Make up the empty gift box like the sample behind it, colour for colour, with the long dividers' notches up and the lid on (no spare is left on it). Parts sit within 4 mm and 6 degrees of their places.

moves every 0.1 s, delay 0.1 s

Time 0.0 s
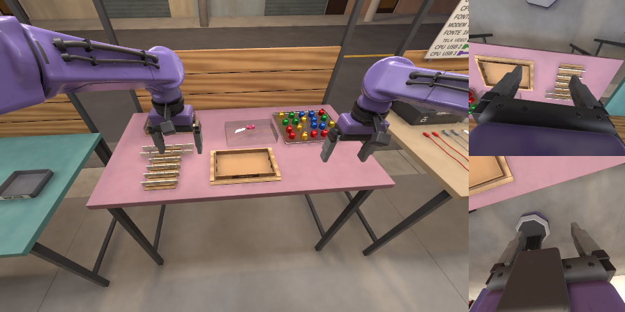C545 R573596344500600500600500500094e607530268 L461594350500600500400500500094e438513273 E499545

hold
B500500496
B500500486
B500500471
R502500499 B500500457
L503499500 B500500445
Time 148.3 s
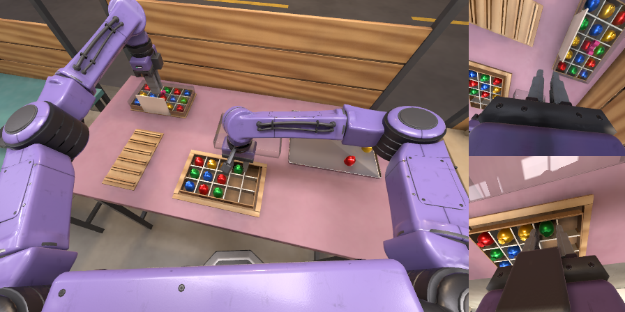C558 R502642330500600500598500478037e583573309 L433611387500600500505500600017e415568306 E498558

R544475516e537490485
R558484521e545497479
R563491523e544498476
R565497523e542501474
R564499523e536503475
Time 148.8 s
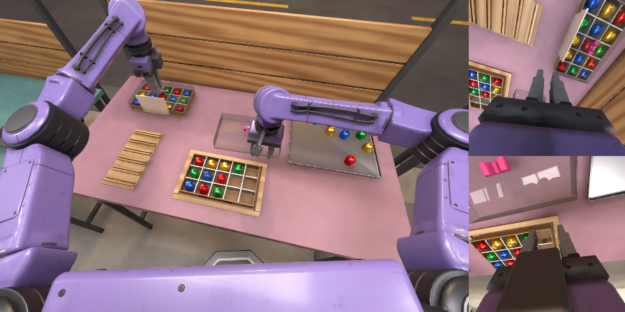C558 R526634339499600500598501478042e600570301 L432610387500600500505500600017e415568306 E498558

R564499523e533503474
R564500523e529503475
R565500523e525503477
R564500523e520503477
R564500523e518502480
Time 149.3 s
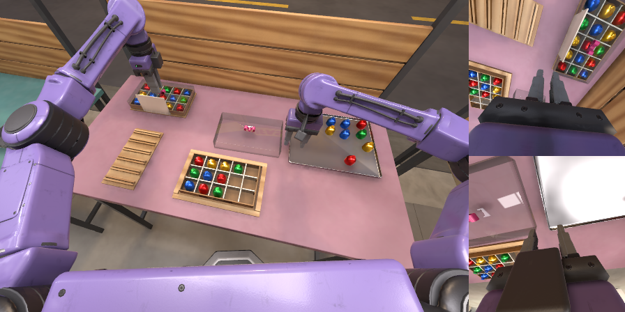C558 R555634349500600500598500478042e613572290 L433610387500600500505500600017e415568306 E498558

R564500523e514503483
R564500523e511503486
R564500523e508502490
R564501523e505502493
R563503523e502503497
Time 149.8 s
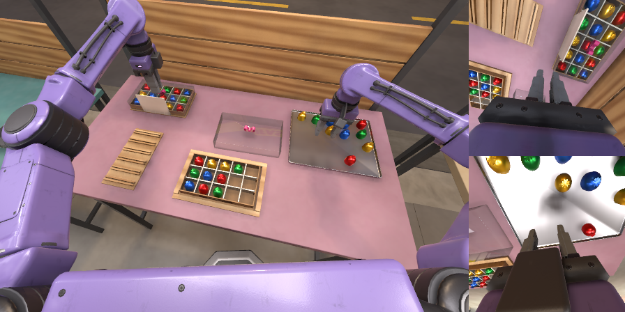C558 R583634360500600499598500478042e618573284 L433610387500600500505500600017e415568306 E498558

R559506522e499504501
R553509519e497505504
R540512515
R526513510
R512510505
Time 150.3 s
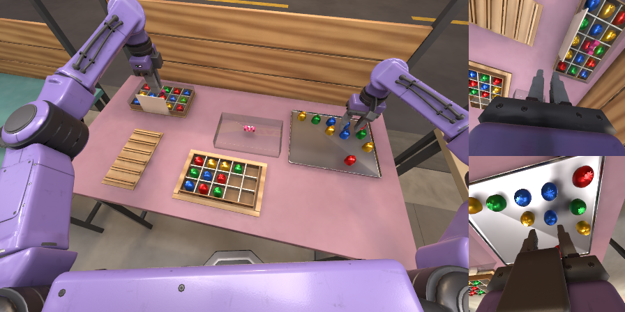C558 R605638367499600499598500478042e617575285 L433610387500600500505500600017e415568306 E498558

hold
hold
R500500500
hold
R500501500
R500510501
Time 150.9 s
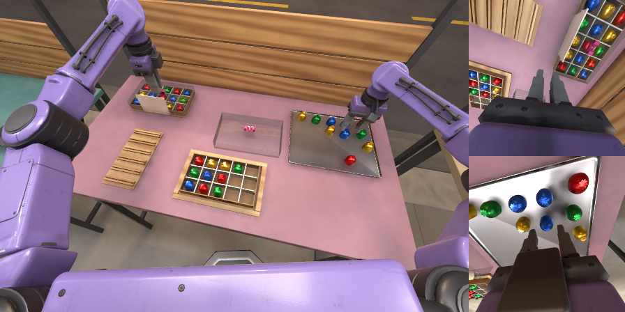C558 R606640368500600500598500478042e617575285 L433610387500600500505500600017e415568306 E498558

R500519501
R500522501
R500519501
R500511500
hold
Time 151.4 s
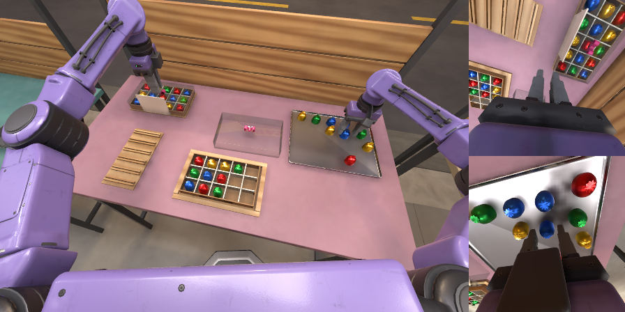C558 R606647368500600499598500478042e615577286 L433610387500600500505500600017e415568306 E498558

hold
hold
R500500500500500500484
hold
hold
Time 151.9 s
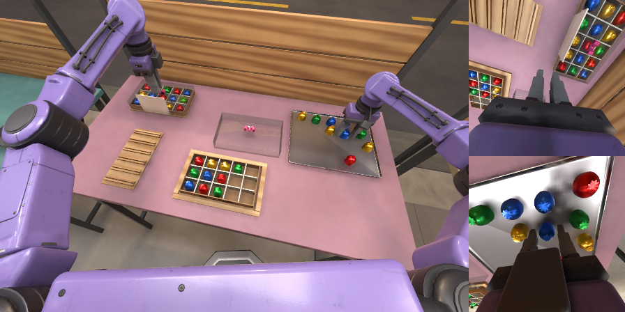C558 R606648368500600500598500478031e616577286 L433610387500600500505500600017e415568306 E498558

hold
R500500500500500500494
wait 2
R500487500
R498473499
R486462494e506489493
R471461486e508488491
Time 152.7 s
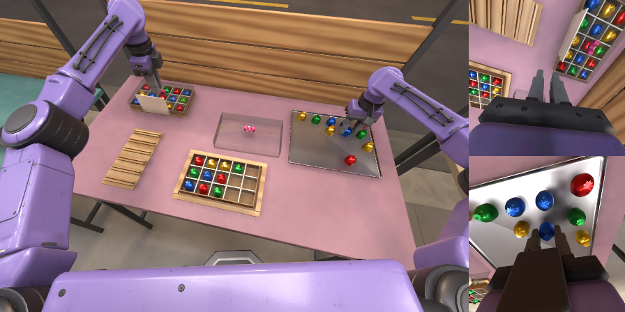C558 R605640368500600500598500478031e617575285 L433610387500600500505500600017e415568306 E498558

R455469479500500500500e508491490
R446480474e506494492
R440490472
R438496471
R438499471
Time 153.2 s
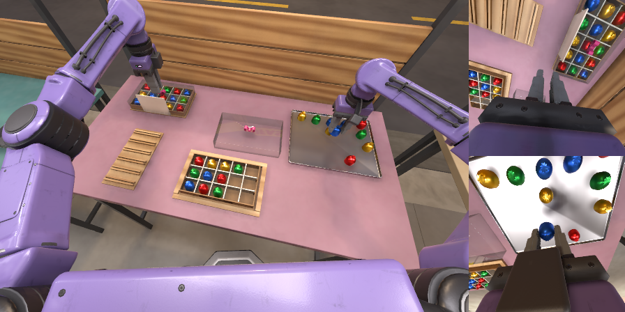C558 R582632357501600500598499478031e619572282 L433610387500600500505500600017e415568306 E498558

R437499470
R437500470e492500512
R438500470
R438501470
R438500471
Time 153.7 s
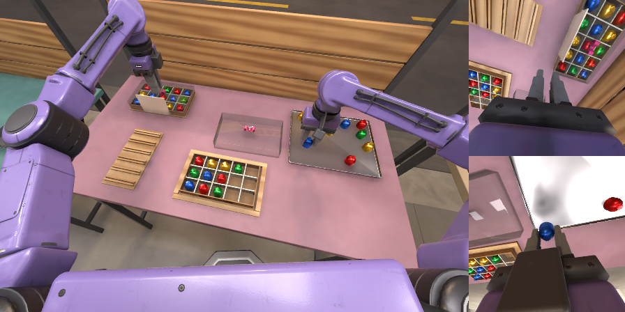C558 R555631344501600500598499478031e615570287 L433610387500600500505500600017e415568306 E498558

R438500471e479497523
R439499471e476498524
R439500471e471497526
R439500471e467497527
R439501471e463495527
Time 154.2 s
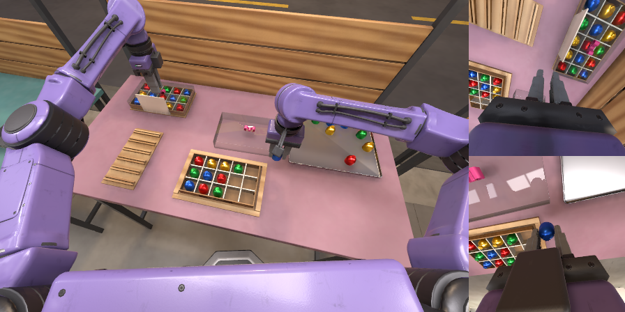C558 R527631332501600500598499478031e604568298 L433610387500600500505500600017e415568306 E498558

R439503471e457497527
R440506471e454498525
R443511473e453501522
R457522479e462511516
R473530488e476516510
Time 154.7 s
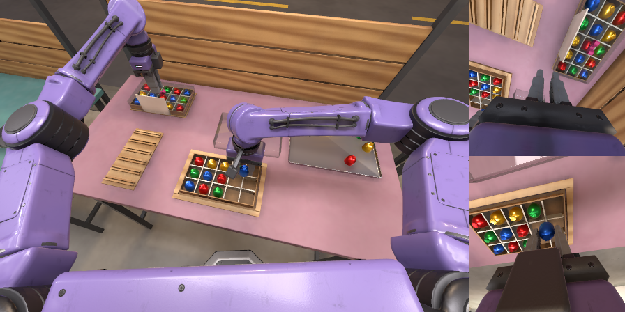C558 R502636320501600500598499478031e584568309 L433610387500600500505500600017e415568306 E498558

R488531494e488519504
R497525499e496516501
R500514500
R501507500
hold
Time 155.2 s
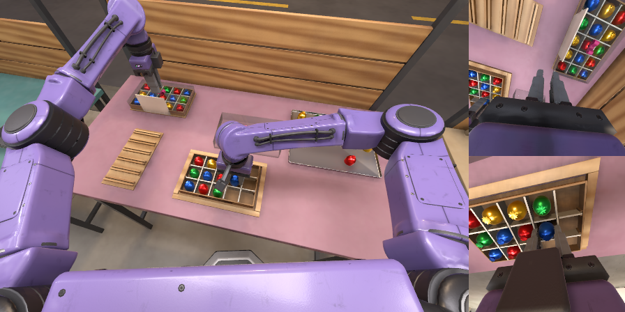C558 R499645318500600500598500478031e581574310 L433610387500600500505500600017e415568306 E498558

hold
hold
R500500500500500500510
R500500500500500500506
hold
hold
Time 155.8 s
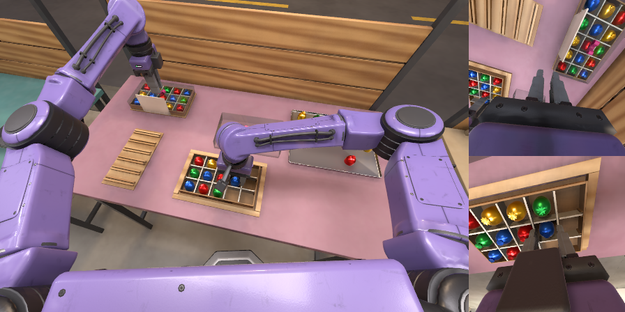C558 R499645318500600500598500478037e581574310 L433610387500600500505500600017e415568306 E498558

R501497500
R503486501
R508475504500500500505
R523471514e522486492
R539476523e535492486
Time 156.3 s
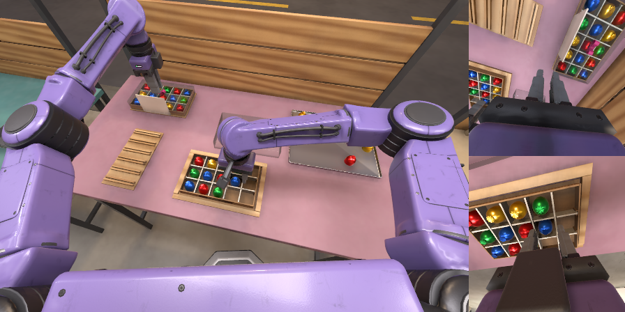C558 R502639320500600500598500478042e584570309 L433610387500600500505500600017e415568306 E498558

R552484531e542498481
R557491533e542498478
R559496534e539503477
R558498534e536504476
R558499534e530504478
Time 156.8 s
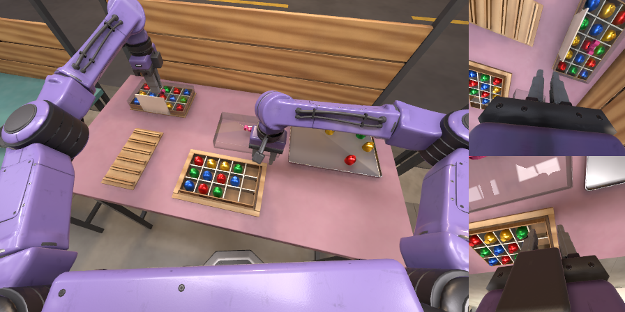C558 R526634334500600500598500478042e602570299 L433610387500600500505500600017e415568306 E498558

R558501533e526503479
R558500534e522503481
R558500534e518503483
R558500534e514503485
R558500534e511504488
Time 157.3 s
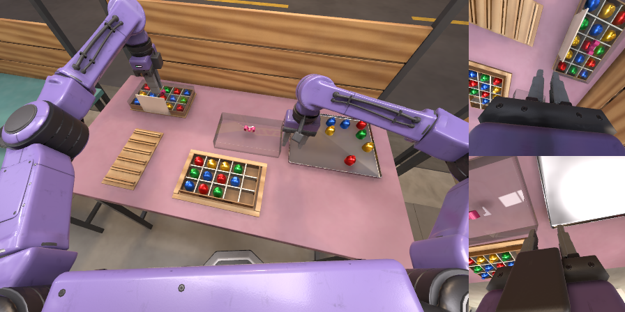C558 R552634349500600499598500478042e612572291 L433610387500600500505500600017e415568306 E498558

R558500534
R558500534
R558501534
R557503533e498504502
R554506531e495506506
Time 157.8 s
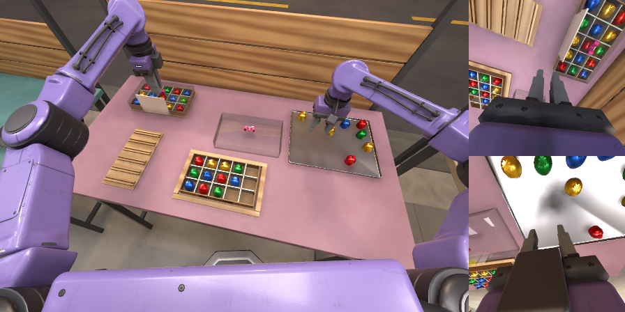C558 R578635365500600499598500478042e614573289 L433610387500600500505500600017e415568306 E498558

R548509528e493508507
R536512522
R523513514
R511510507
hold
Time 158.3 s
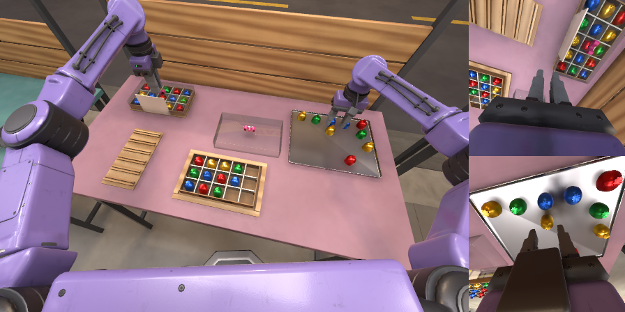C558 R594639373500600499598500478042e611576292 L433610387500600500505500600017e415568306 E498558

hold
hold
hold
hold
R498510500
R497519500
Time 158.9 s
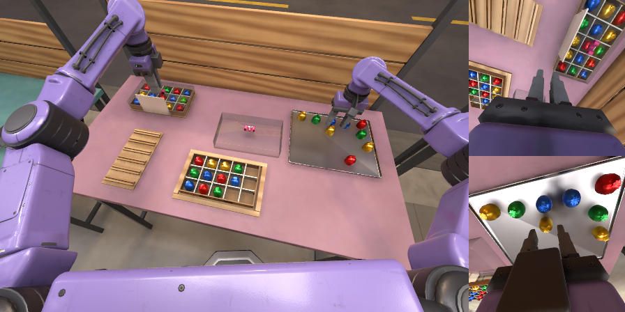C558 R594640373500600500598500478042e611576292 L433610387500600500505500600017e415568306 E498558

R497523499
R499519500
R500511500
hold
hold
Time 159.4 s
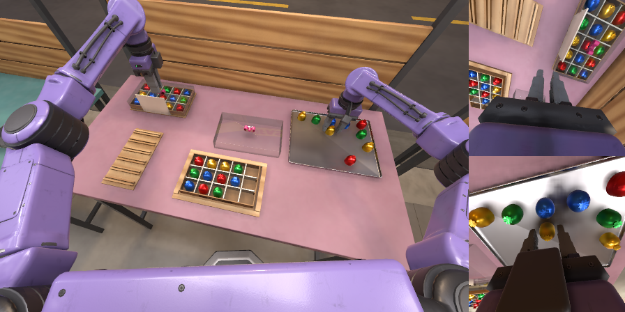C558 R593647373500600500598500478042e610578292 L433610387500600500505500600017e415568306 E498558

hold
R500500500500500500485
hold
hold
hold
R500500499500500500494
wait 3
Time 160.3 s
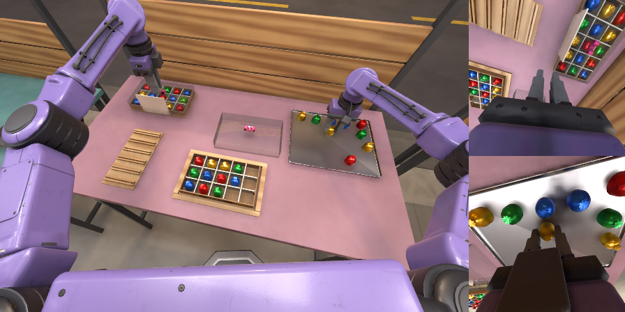C558 R593648373500600500598500478032e610578292 L433610387500600500505500600017e415568306 E498558

R499487500
R497474499e503492498
R487462492e508488492
R475461482e510488491
R461469472
R451480466
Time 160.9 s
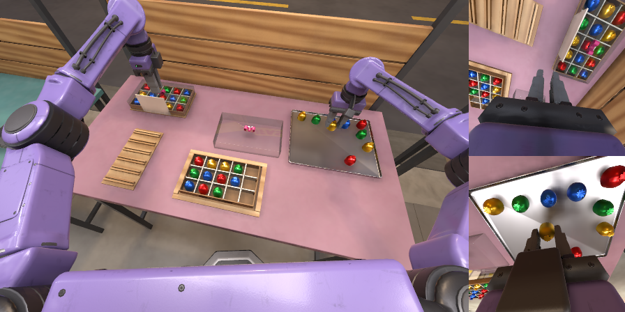C558 R588635370500600500598500478032e614574289 L433610387500600500505500600017e415568306 E498558

R446490463
R445496461e504496496
R444499461e501498499
R444500461e497499503
R444500461e494498507
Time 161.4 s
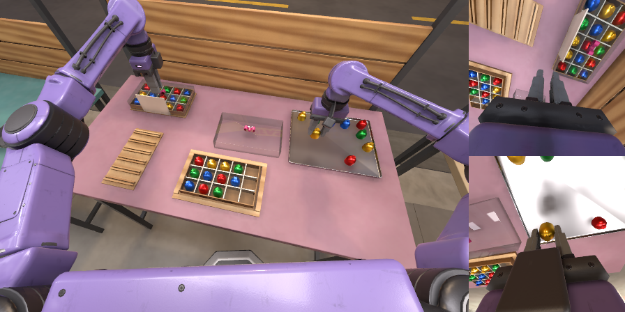C558 R564631353501600500598499478032e615571287 L433610387500600500505500600017e415568306 E498558

R444500461e492497509
R444500461e488496513
R444500461e483496517
R444500461e479496520
R444500461e475494522
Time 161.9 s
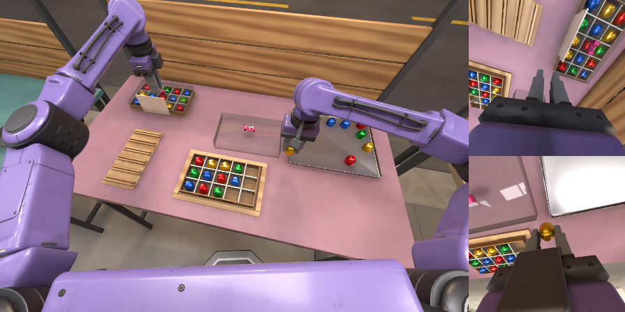C558 R539631336501600500598499478032e609570293 L433610387500600500505500600017e415568306 E498558

R444500462e473495523
R445500461e468496524
R445501462
R445503462
R446507463e454497523
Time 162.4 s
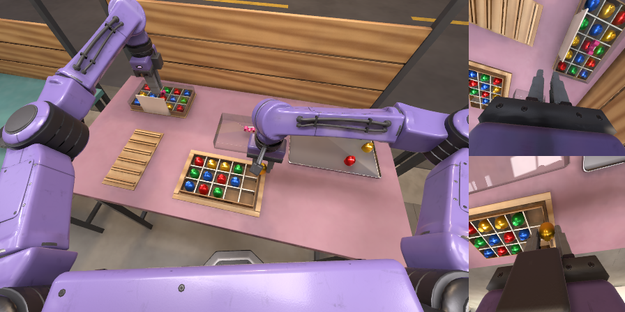C558 R514632319501600500598499478032e594567305 L433611387500600500505500600017e415568306 E498558

R449511464e453503520
R461522472e463513515
R476530483e475519509
R489531493
R497526498
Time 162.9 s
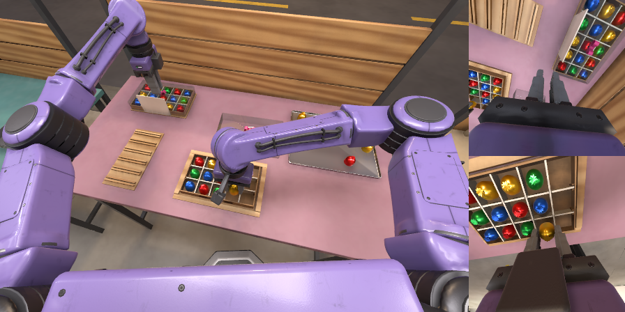C558 R497641307501600500598499478032e579572311 L433611387500600500505500600017e415569306 E498558

R500514500
hold
hold
hold
hold
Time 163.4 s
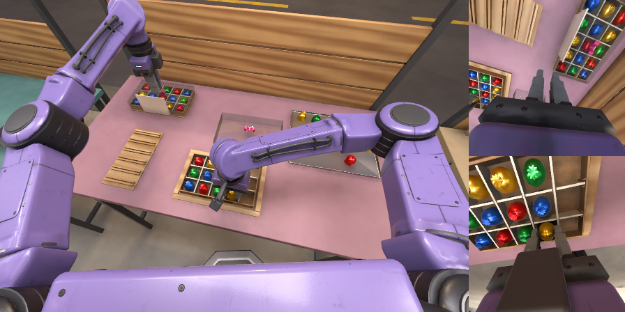C558 R496645307500600500598500478032e578574311 L433610387500600500505500600017e415568306 E498558

R500500501500500500510
R500500501500500500506
R500500500
hold
R501498500
R502487502
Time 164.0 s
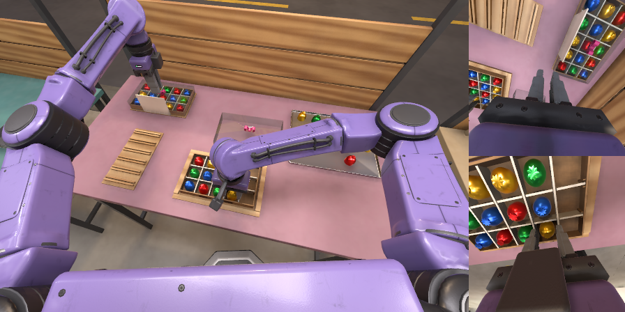C558 R496645307500600500598500478038e578573311 L433610387500600500505500600017e415568306 E498558

R506476505500500500505e508488498
R519472515e522486493 Le500498500
R534475526e536488487
R546484534e544494482
R550489538e542500480
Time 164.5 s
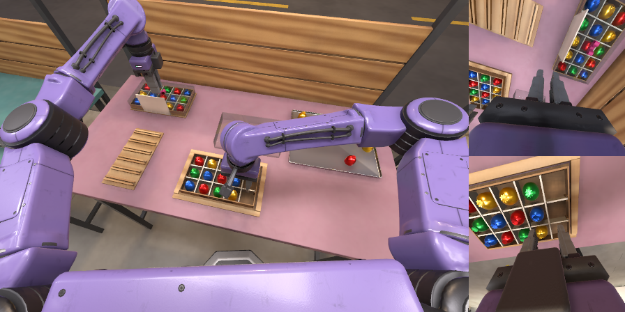C558 R506635315500600500598500478043e589568307 L433610387500600500505500600017e415567306 E498558

R551496539e539504479
R551498540e534503479
R550499540e531503479
R551499540e527503480
R551500539e521505483
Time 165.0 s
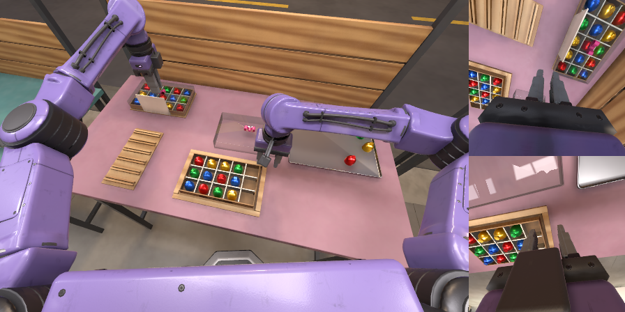C558 R529634332500600499598500478043e605570297 L433610387500600500505500600017e415567306 E498558

R551500539e519505484
R551501539e516504486
R551500540e511504488
R551500540e508503492
R551500540e505502495
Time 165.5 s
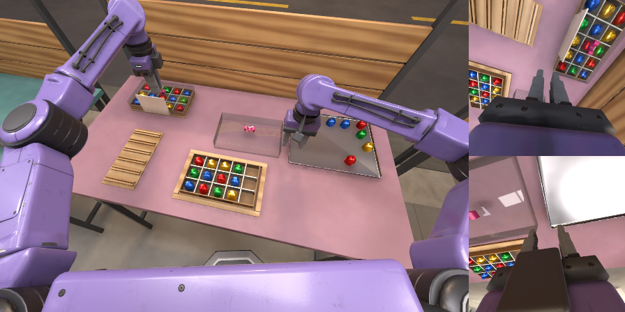C558 R552634350500600499598500478043e611572291 L433610387500600500505500600017e415568306 E498558

R551500539e501503499
R550500539e498503502
R550500539e496503504
R550500540e492504507
R550501540
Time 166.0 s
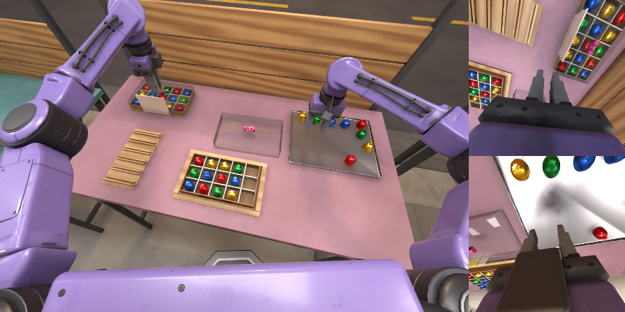C558 R575634368500600499598500478043e610573292 L433610387500600500505500600017e415567306 E498558

R549503539
R546506537
R541509533
R530512525
R519513516
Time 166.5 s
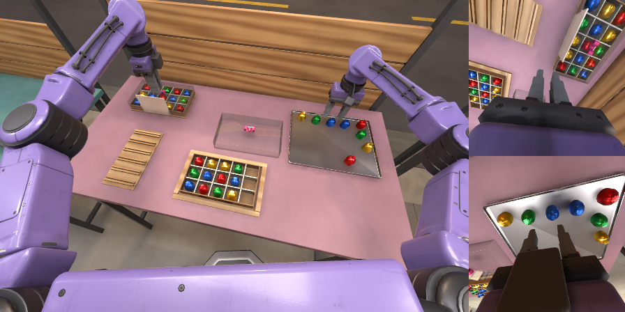C558 R595638383499600499598500478043e601576300 L433610387500600500505500600017e415568306 E498558

R509509508
hold
R500501501
hold
hold
hold
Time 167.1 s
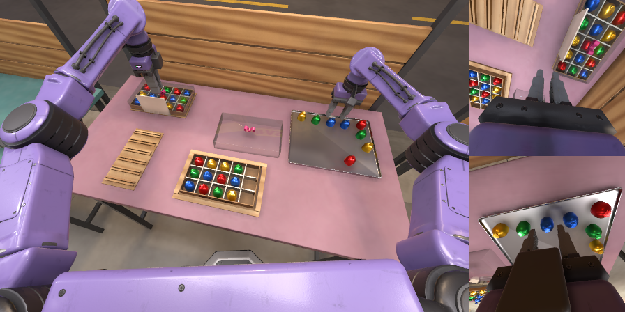C558 R597640385500600500598500478043e599577301 L433610387500600500505500600017e415568306 E498558

hold
R500509499
R500519498e500512498
R500523498e499513499
R500519500
R500511500
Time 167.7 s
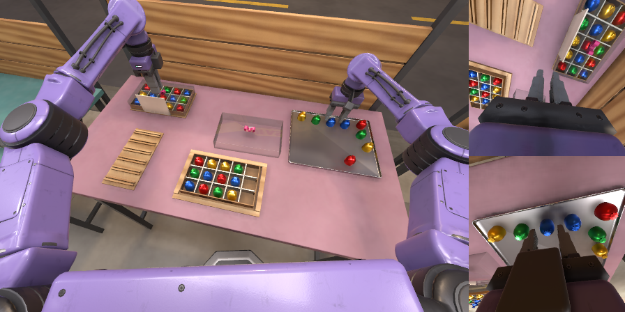C558 R597646384500600499598500478043e598580301 L433610387500600500505500600017e415568306 E498558

hold
hold
hold
R500500500500500500484
hold
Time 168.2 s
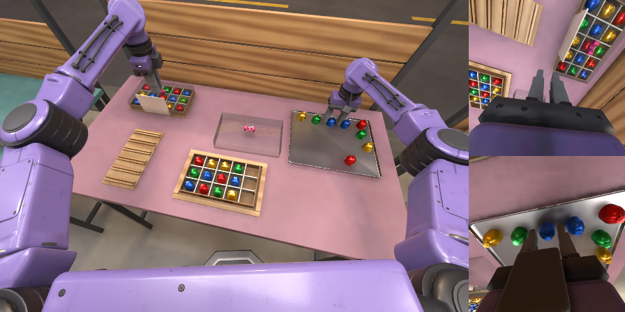C558 R597648384500600500598500478043e598580301 L433610387500600500505500600017e415567306 E498558

hold
hold
R500500500500500500495
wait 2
R500487500
R498475499
R489463492
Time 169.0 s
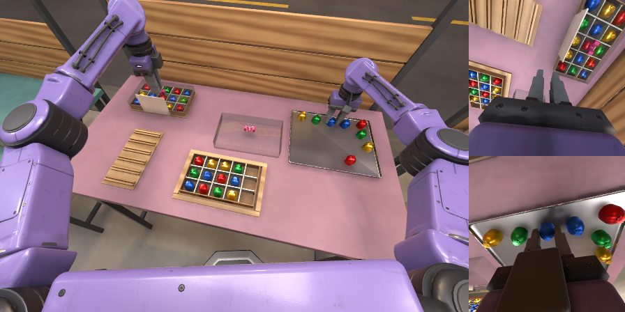C558 R597646384500600500598500478031e599579301 L433610387500600500505500600017e415567306 E498558

R476461483
R462469474e523487484
R453479467e521490484
R448490464e517494485
R446495463e512495489
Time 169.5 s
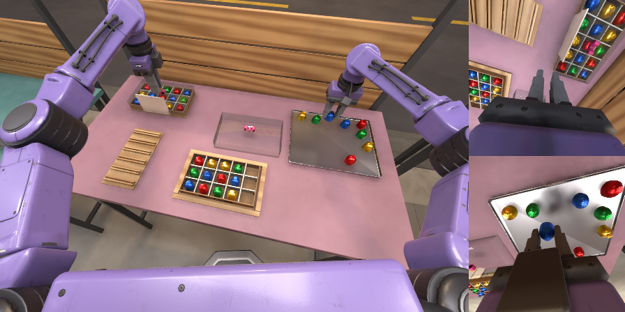C558 R583632375501600501598499478031e608572294 L433610387500600500505500600017e415567306 E498558

R446498462e508496493
R446499462e504497496
R446500462e501498499
R445501463e497499503
R445501463
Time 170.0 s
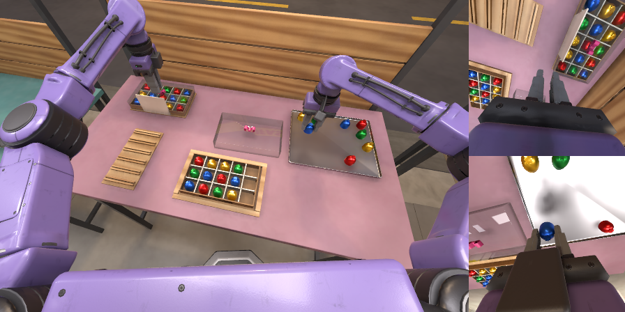C558 R560631359501600500598499478031e610571293 L433610387500600500505500600017e415567306 E498558

R445500463
R445500462
R445500462e485497513
R446501462e480498516
R447503463e477499517 Le500502500
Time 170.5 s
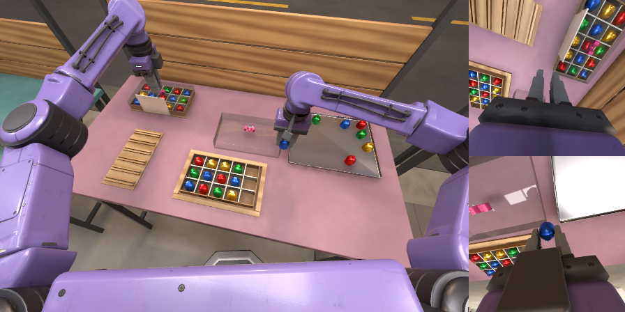C558 R535632343501600500598499478031e604569298 L433610387500600500505500600017e415567306 E498558

R447507464e474498518
R451513466e472503518
R464522475e477509514
R478530485e485515509 Le500500500
R491530493e492516504
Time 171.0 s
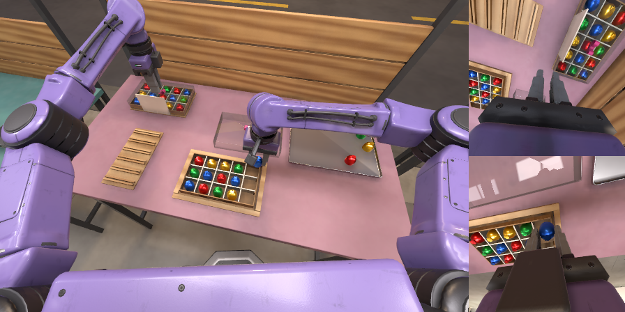C558 R515637328501600500598499478031e594571305 L433610387500600500505500600017e415568306 E498558

R498524498e497515501
R500513500e499509500
R500506500e500503500
hold
hold
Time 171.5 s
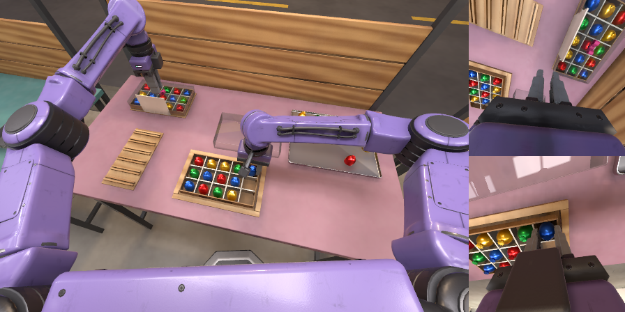C558 R513645328500600500598500478031e592575305 L433610387500600500505500600017e415568306 E498558

hold
R500500500500500500510
R500500500500500500506
R500498500
R502488500
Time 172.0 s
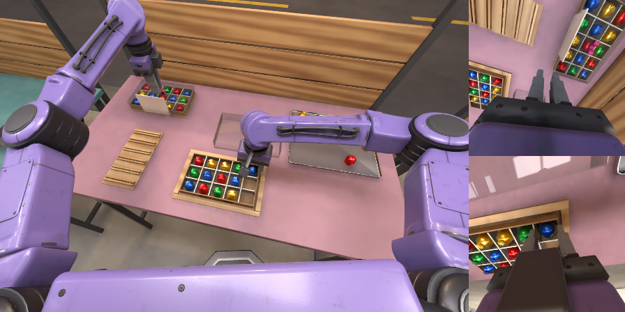C558 R513645328500600500598500478037e592575305 L433610387500600500505500600017e415568306 E498558

R507477501500500500505
R523472505e522487488
R541475509e532491480
R555483513e542497472
R560490514e540499469
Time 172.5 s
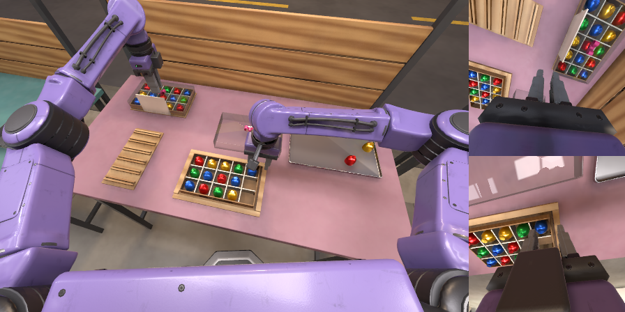C558 R523636330500600500598500478042e603570299 L433610387500600500505500600017e415568306 E498558

R562495514e539500466
R562499514e535503466
R561500514
R561500514
R562500514
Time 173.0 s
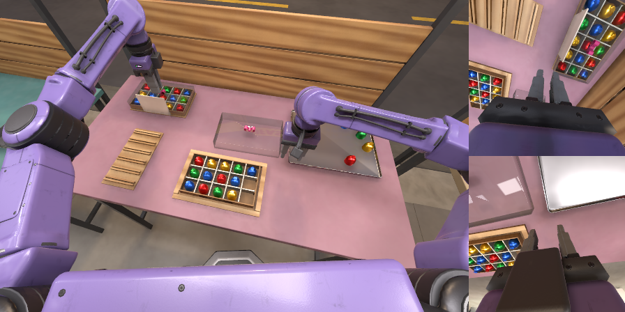C558 R550634336500600500598500478042e618571284 L433610387500600500505500600017e415568306 E498558

R562500514
R562500515
R561500515e514504477
R561500515
R561500514
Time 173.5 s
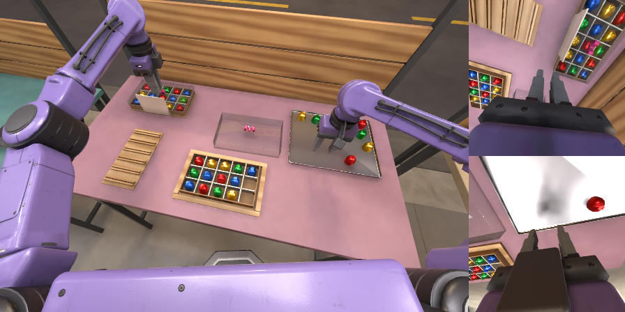C558 R577634343500600500598500478042e625571273 L433610387500600500505500600017e415568306 E498558

R562500514
R562500514
R561501514
R560503514
R556506513
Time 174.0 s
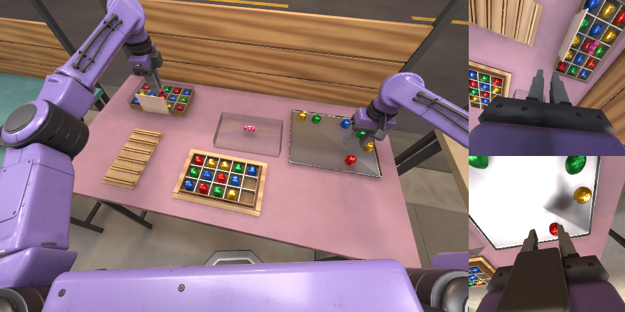C558 R605634349500600499598500478042e627571268 L433609387500600500505500600017e415568306 E498558

R550509512
R537512509
R523513506e498507504 Le500500501
R511509503
hold
